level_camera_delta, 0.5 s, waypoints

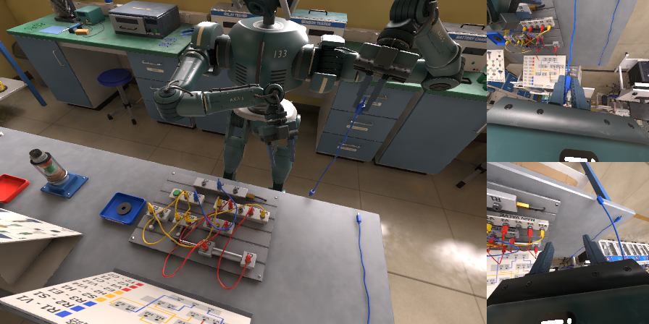R 132 535 492, 20 82 -53, 95 -2 32, 56. L 274 293 442, -36 78 -52, 82 0 -58, 13. Base. Camera 710, 1 74 67, 100 -1 0

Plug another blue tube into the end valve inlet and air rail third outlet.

R569555473490481498500 L501437500497501502487 B500500500
